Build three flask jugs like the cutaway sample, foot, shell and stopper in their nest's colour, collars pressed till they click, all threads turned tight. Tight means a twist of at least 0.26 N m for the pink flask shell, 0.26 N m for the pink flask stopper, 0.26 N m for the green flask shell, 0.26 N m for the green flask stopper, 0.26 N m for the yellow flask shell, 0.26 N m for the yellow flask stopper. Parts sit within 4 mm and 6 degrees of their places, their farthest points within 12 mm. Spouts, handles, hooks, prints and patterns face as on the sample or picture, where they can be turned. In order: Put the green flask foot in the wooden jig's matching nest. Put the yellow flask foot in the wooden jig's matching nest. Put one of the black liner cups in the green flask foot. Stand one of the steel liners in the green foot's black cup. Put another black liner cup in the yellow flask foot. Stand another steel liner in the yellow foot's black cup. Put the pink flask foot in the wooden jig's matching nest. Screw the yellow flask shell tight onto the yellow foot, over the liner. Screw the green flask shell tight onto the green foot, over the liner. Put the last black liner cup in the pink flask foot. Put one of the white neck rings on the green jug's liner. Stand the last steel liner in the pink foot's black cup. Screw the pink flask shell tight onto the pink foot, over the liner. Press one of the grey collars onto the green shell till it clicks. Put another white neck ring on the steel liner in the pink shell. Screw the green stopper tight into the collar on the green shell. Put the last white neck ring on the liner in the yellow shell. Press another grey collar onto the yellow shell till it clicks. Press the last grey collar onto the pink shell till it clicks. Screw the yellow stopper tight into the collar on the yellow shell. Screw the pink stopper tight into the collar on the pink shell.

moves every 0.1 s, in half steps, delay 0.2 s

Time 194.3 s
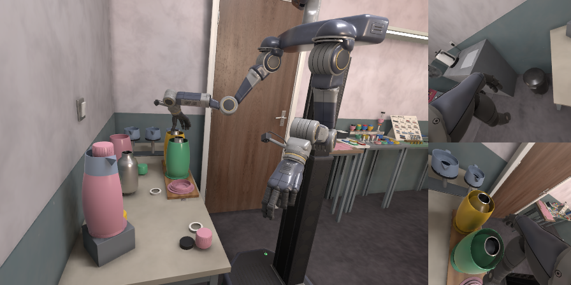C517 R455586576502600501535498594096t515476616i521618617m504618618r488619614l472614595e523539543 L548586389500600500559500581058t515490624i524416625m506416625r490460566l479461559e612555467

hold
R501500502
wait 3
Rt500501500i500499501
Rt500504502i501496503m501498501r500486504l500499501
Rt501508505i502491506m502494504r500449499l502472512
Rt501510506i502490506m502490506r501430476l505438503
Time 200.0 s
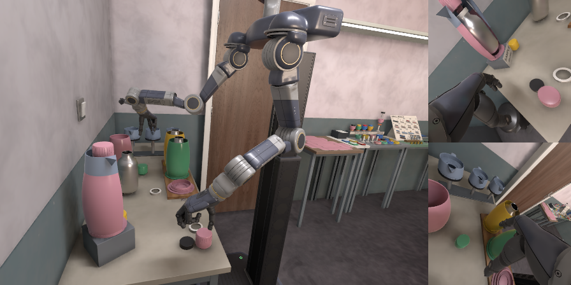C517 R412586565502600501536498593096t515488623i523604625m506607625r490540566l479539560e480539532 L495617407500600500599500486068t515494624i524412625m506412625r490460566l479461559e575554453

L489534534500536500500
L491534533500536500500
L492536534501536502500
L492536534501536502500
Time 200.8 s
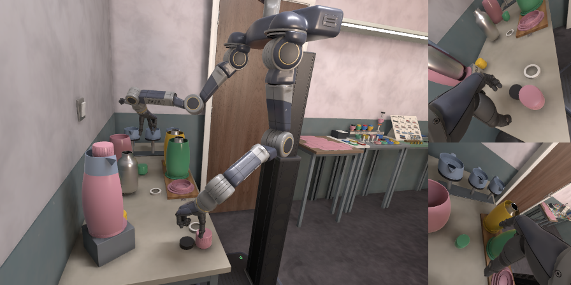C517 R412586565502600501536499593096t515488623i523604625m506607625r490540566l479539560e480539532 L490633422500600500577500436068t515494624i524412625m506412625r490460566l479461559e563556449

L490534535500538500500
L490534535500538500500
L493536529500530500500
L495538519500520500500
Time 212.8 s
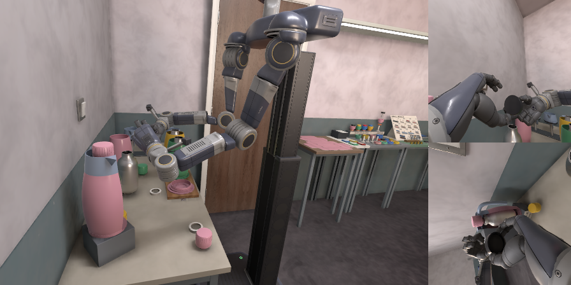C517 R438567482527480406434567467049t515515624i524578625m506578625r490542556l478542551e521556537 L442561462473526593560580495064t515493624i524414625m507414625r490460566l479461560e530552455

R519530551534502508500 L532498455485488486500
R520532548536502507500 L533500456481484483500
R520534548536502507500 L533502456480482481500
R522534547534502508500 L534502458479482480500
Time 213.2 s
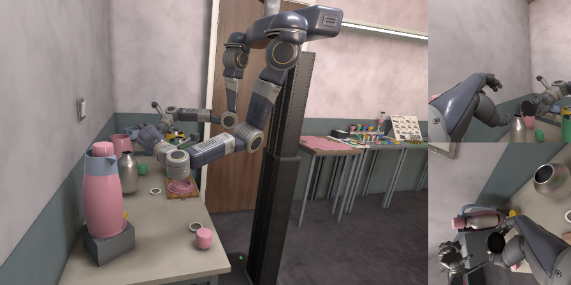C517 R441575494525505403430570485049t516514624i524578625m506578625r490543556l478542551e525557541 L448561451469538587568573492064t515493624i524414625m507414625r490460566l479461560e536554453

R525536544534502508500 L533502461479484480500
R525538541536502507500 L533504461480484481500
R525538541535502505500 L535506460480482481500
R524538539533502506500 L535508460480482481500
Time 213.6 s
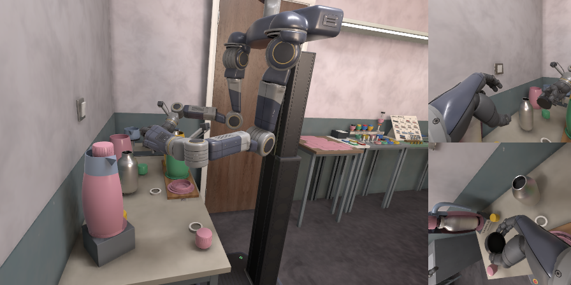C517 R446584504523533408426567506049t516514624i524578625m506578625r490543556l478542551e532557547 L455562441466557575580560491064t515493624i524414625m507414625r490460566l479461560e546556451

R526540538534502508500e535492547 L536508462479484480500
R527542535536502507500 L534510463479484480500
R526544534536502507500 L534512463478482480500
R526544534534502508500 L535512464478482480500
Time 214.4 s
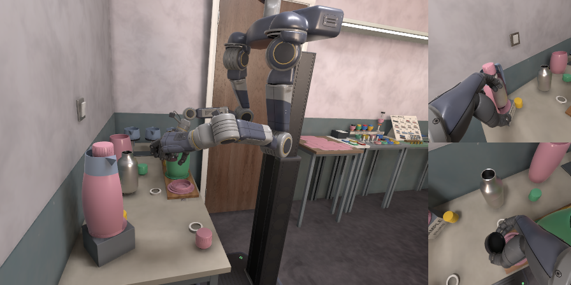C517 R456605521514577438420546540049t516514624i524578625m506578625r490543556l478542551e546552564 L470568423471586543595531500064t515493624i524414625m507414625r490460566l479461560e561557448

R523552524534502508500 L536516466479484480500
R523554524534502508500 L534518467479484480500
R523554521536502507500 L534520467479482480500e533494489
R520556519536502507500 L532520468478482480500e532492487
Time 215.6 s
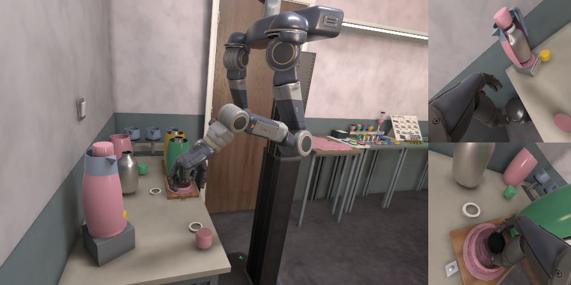C517 R466643534500600500420500560049t515514624i524578625m506578625r490543556l478542551e542554563 L487581403500600501596500527064t515493624i524414625m507414625r490460566l479461560e577554444

hold
hold
hold
hold
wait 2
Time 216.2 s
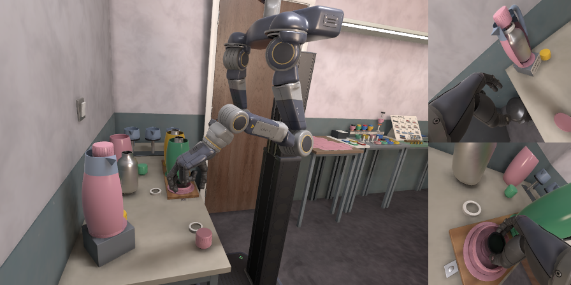C517 R466644534500600500420500559049t515514624i524578625m506578625r490543556l478542551e541554562 L487581403500600500596500527064t515493624i524414625m507414625r490460566l479461560e577554444

R501500502
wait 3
R503500501504500495500
R505502502509500492500
R505504502511500491500
R505504502509500492500
R503506501510500494500
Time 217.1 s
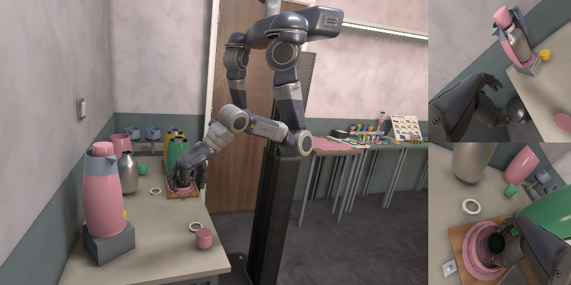C517 R467645535503600504420500560049t515514624i524578625m506578625r490543556l478542551e540555561 L487581403500600500596500527064t515493624i524414625m507414625r490460566l479461560e577554444

R498506497509500495500 L503498501
R497506495
R496504493498500501500
R499504498492500507500
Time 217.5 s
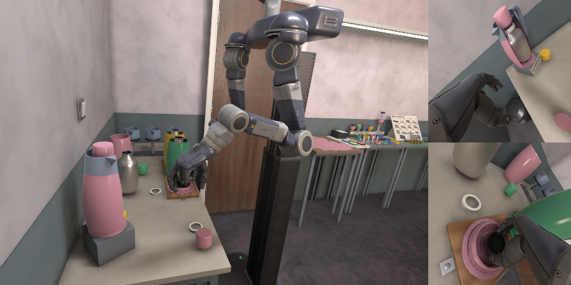C517 R467646535508599511420500560049t515514624i524578625m506578625r490543556l478542551e537556558 L487581403500600500596500527064t515493624i524414625m507414625r490460566l479461560e577554444

R502502503487500510500
R507504508485500511500
R507504508487500510500
hold
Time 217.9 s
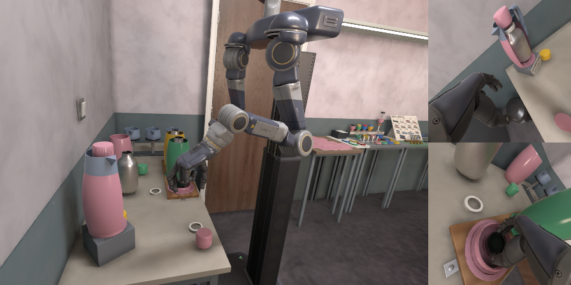C517 R466647534504600506420500560049t515514624i524578625m506578625r490543556l478542551e538555559 L487581403500600500596500527064t515493624i524414625m507414625r490460566l479461560e577554444

R501500502
R500500500498500501500
hold
R503500501
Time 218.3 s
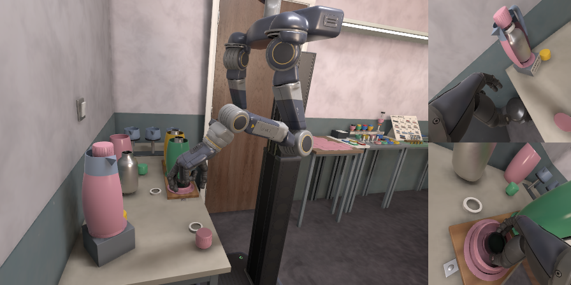C517 R467648535500600501420500559049t515514624i524578625m506578625r490543556l478542551e540555561 L487581403500600500596500527064t515493624i524414625m507414625r490460566l479461560e577554444

Rt501510499i499494499m500496499
Rt500503500i500498500m500498500
Rt500499500i500501500m500501500
Rt500498500i500502500m500502500
Rt500497500i500504500m500504500
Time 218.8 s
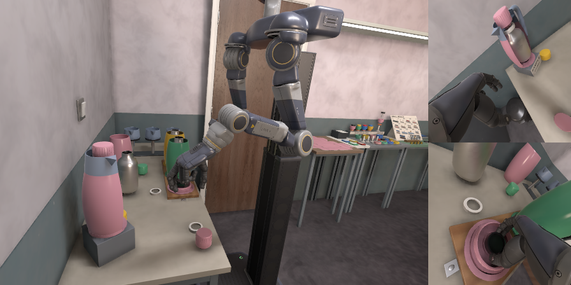C517 R467648534500600500420500559050t515513625i524579625m507578625r490543556l478542551e540555561 L487581403500600500596500527064t515493624i524414625m507414625r490460566l479461560e577554444

Rt500497500i500504500m500505500
hold
Rm500504500
Rt500499500
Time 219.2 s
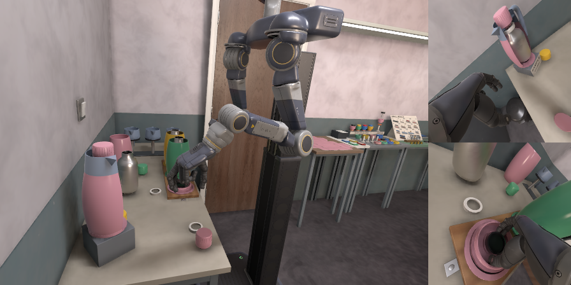C517 R467648534500600500420500559057t515510625i524583625m507582625r490543556l478542551e540555561 L487581403500600500596500527064t515493624i524414625m507414625r490460566l479461560e577554444

hold
R501498502
hold
R501498502
R501488502
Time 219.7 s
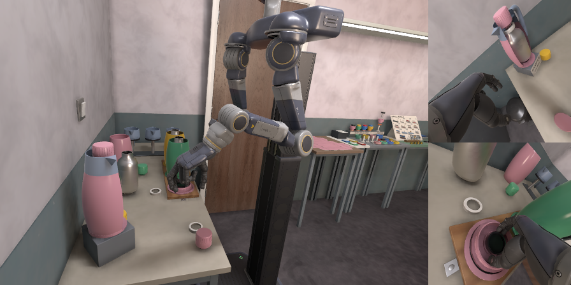C517 R467648534500600500420500559060t515509625i524583625m507584625r490543556l478542551e540555561 L487581403500600500596500527064t515493624i524414625m507414625r490460566l479461560e577554444

R500476500t500495500i500505500m500504500r500499502l500499502
R494460497500498500500t500494500i500506500m500505500r500497503l500498504
R481448495500496500500r500498506l500499503
R455452486500492500500t500498500r500499504l501498503
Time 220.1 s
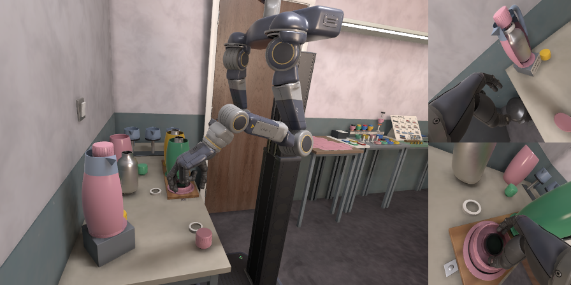C517 R466644534500600500419500559065t515507625i524586625m507587625r490542557l478541552e541554562 L487581403500600500596500527064t515493624i524414625m507414625r490460566l479461560e577554444

R434468477500488500500l501498503
R423496472500486500500r500500502
R421524473500486500500r500500502
R423540472500486500500r500500502l500500501
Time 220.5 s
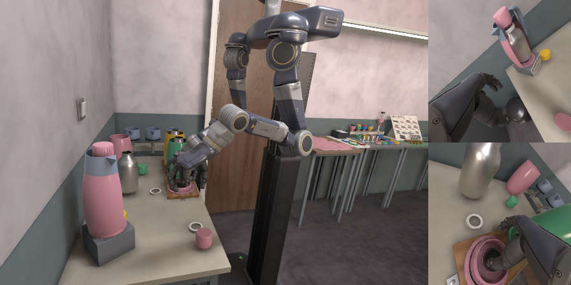C517 R455636531500600500416500553071t515503625i524589625m507590625r490540562l479538557e540555560 L488581403500600500596500527064t515493624i524414625m507414625r490460566l479461560e577554444

R425546473498486501500r500500502l500501501
R444544481498488501500r500500502
R466540489501492502500r500500502l501501501
R486526496l500500501
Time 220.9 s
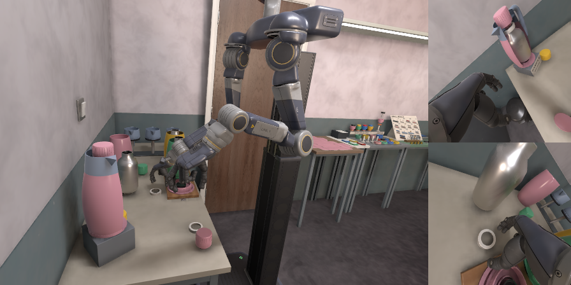C517 R438645525501600499410501544071t515503625i524589625m507590625r490540564l478538558e527557545 L487581403500600500596500527064t515493624i524414625m507414625r490460566l479461560e577554444

R497508499l500500501
R503500501498500501500
hold
hold
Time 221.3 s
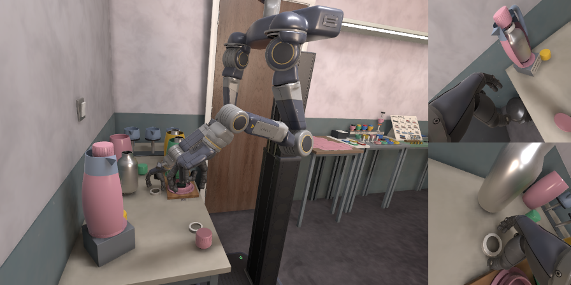C517 R435649524500600500409500542071t515503625i524589625m507590625r490540566l478539559e521557540 L487581403500600500596500527064t515493624i524414625m507414625r490460566l479461560e577553444

hold
R500512500
R500524500
R501526502
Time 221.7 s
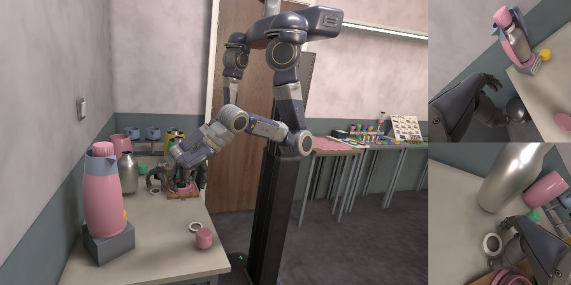C517 R435650524500600500409500542071t515503625i524589625m507590625r490540566l478539559e521557540 L487581403500600500596500527064t515493624i524414625m507414625r490460566l479461560e577554444

R501522502
R503512501
hold
hold
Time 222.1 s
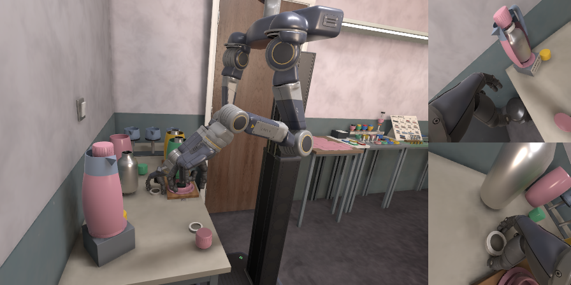C517 R435655524500600500409500542071t515503625i524589625m507590625r490540566l478539559e517556538 L487581403500600500596500527064t515493624i524414625m507414625r490460566l479461560e577554444

Rt500503500i499495500m500496500
Rt500511500i499489500m500488500
Rt500511500
Rt500509500i500495500m500495500
Rt500501500i500499500m499500500
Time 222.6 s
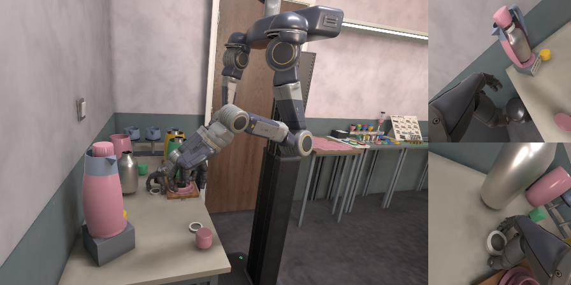C517 R435655524500600500409500542062t515507625i523584625m507585625r490540566l478539559e517556538 L487581403500600500596500527064t515493624i524414625m507414625r490460566l479461560e577553444

Rt500505500i500498500m500498500r500500499l501500499
Rt501509499i500495500m500495499r500500497l501500497
Rt501511499
Rt501512499i500493500m500493499r500500497l501500497
Rt500512499i499492499r500500497l501501497
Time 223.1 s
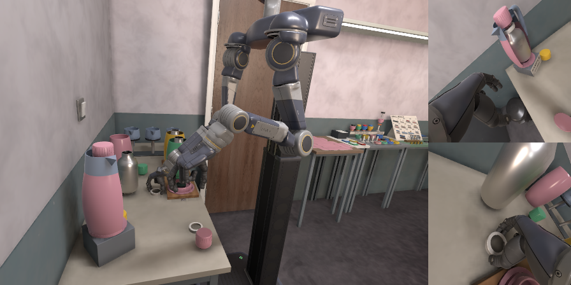C517 R435655524500600500409500542055t515511625i524580626m506581625r490540564l479539557e517556538 L487581403500600500596500527064t515493624i524414625m507414625r490460566l479461560e577554444

Rm500493499r500500497
Ri499493499r500500497l500500498
Rr500500497l500500498
R501498502
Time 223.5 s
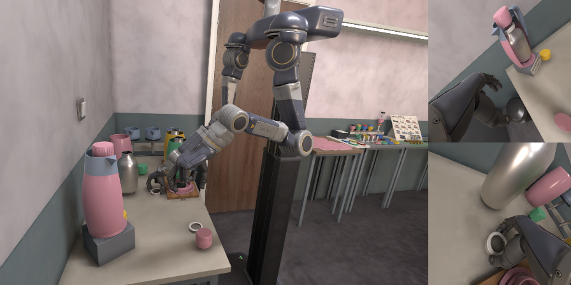C517 R435655524500600500409500542054t515511624i524579625m506580625r491540560l480540554e517556538 L487581403500600500596500527064t515493624i524414625m507414625r490460566l479461560e577554444

R501488502
R501474502r499501498l500501499
R502454503
R505436509
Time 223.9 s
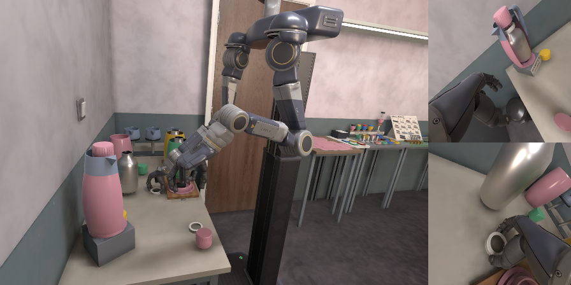C517 R435653524500600499409500542054t515511624i524579625m506580625r491540558l479540552e517556538 L487581403500600500596500527064t515493624i524414625m507414625r490460566l479461560e577554444

R507420517r500502499l500501499
R511410524
R514406529
R513404532
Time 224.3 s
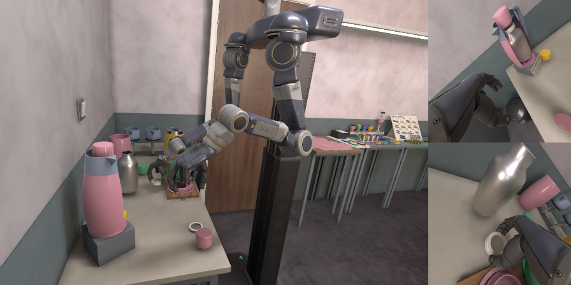C517 R436638526500600499409500542054t515511624i524579625m506580625r490542556l478541551e526557544 L487581403500600500596500527064t515493624i524414625m507414625r490460566l479461560e577553444

R511402533
R511402533
R514402533
R514404533
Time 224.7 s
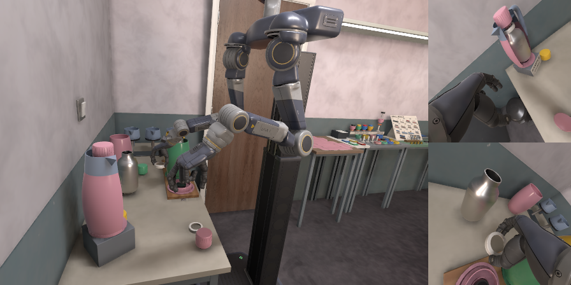C517 R438617533500600499409500542054t515511624i524579625m506580625r490542556l478541551e535557552 L487581403500600500596500527064t515493624i524414625m507414625r490460566l479461560e577554444

R512404534e510496513
R513408536
R518418540
R522432552
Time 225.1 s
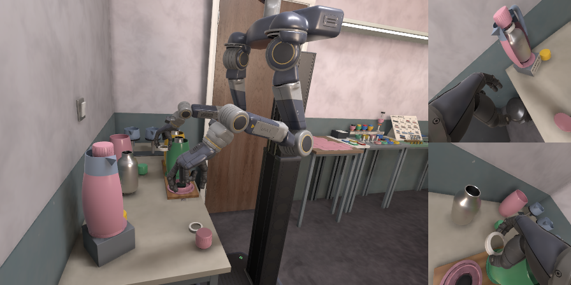C517 R441595540500600499409500542054t515511624i524579625m506580625r490542556l478541551e539556555 L487581403500600500596500527064t515493624i524414625m507414625r490460566l479461560e577553444

R526448563
R530464573
R534480582
R537492590
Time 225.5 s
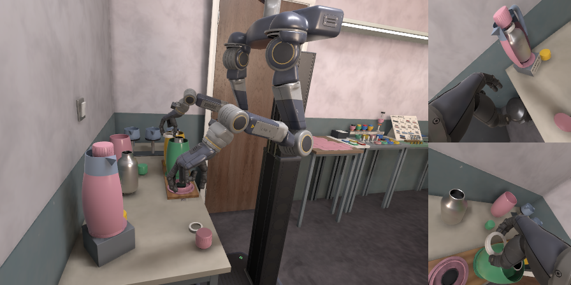C517 R446582552500600499409500542054t515511624i524579625m506580625r490542556l478541551e543555557 L487581403500600500596500527064t515493624i524414625m507414625r490460566l479461560e577553444

R537500590
R533502580e537484513
R521502550
R508500518
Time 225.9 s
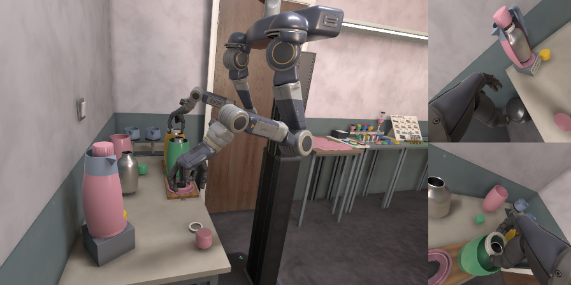C517 R454580571500600499409500542054t515511624i524579625m506580625r490542556l478541551e552552559 L487581403500600500596500527064t515493624i524414625m507414625r490460566l479461560e577553444

hold
hold
hold
hold
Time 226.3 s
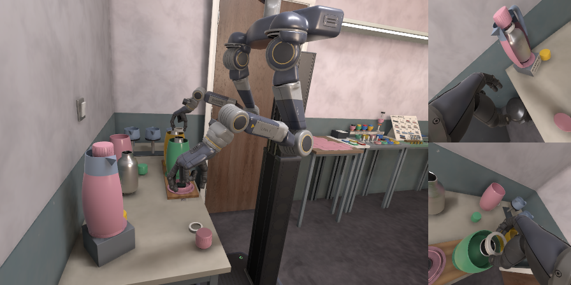C517 R456581576500600499409500542054t515511624i524579625m506580625r490542556l478541551e555550560 L487581403500600500596500527064t515493624i524414625m507414625r490460566l479461560e577553444

R502506499
R502516499
R503526501
R501534502501500502500
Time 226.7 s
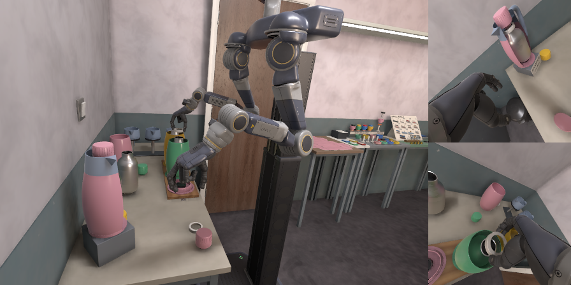C517 R456582575500600499409500542054t515511624i524579625m506580625r490542556l478541551e555550560 L487581403500600500596500527064t515493624i524414625m507414625r490460566l479461560e577553444

R500534500
R502532499t502513499
R502526499
R503520501
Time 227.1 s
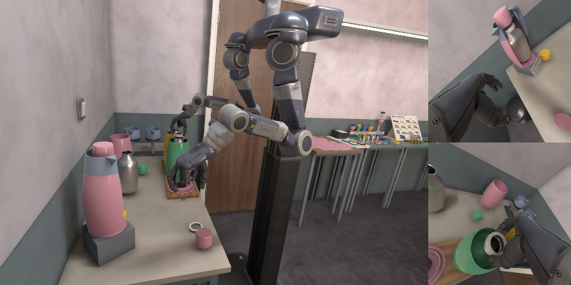C517 R455589575500600500409500542054t515511624i524579625m506580625r490542556l478541551e557549561 L487581403500600500596500527064t515493624i524414625m507414625r490460566l479461560e577553444

R503514501
R501508502
R501504502
hold
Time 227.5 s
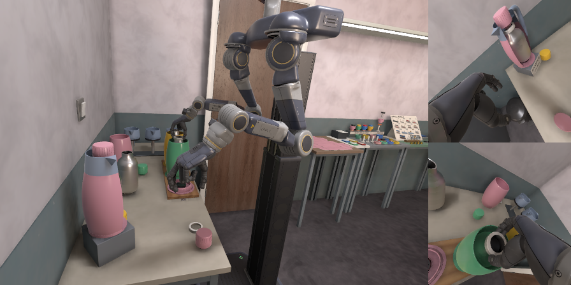C517 R455593575500600500409500542054t516511625i524579625m506580625r490542556l478541551e558548562 L487581403500600500596500527064t515493624i524414625m507414625r490460566l479461560e577553444

hold
R500500500t500513499
R498500501
hold
R498500501t500509499i499495499m500495499
Rt500503500i500498500m500498500
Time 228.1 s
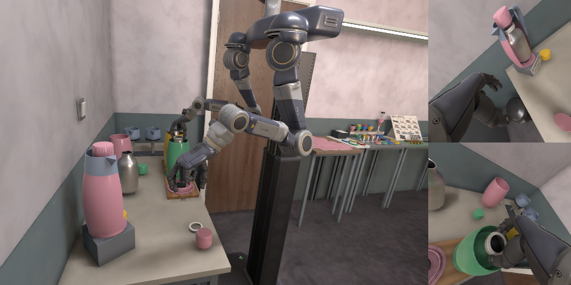C517 R455593575499600500409499542054t516511625i524579625m506579625r490542556l478541551e558549561 L487581403500600500596500527064t515493624i524414625m507414625r490460566l479461560e577553444

Rt500499500i500501500m500501500
Rt500498500i500503500m500503500
Rt500497500i500504500m500504500
Rt500496500i500505500m500504500
Rt500496500i500506500m500506500r500500503l500500503
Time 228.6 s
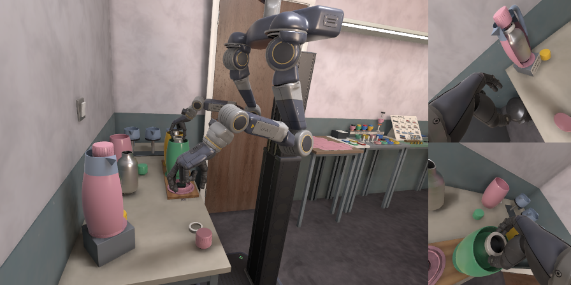C517 R455593575500600500409500542057t515509624i524580625m506581625r490542556l478541551e557549561 L487581403500600500596500527064t515493624i524414625m507414625r490460566l479461560e577553444

Rt500498500r500499504l500499503
R503498501t500501500r500500505l501498506
Rr500499505l500499503
Rr500500503
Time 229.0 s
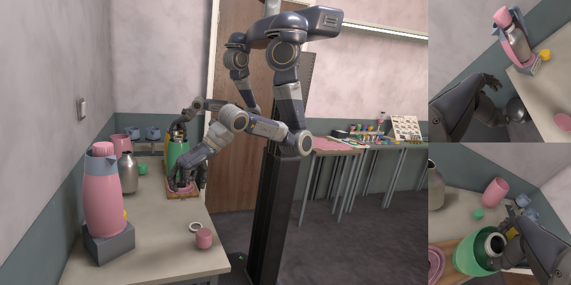C517 R455593576500600500409500542068t515505624i524587625m506587625r490542559l478541553e557549561 L487581403500600500596500527064t515493624i524414625m507414625r490460566l479461560e577553444

Rr500500502l500500502
Rr500500502
hold
R502498499l500500501
R504492500r500499501
R506484499l501500501
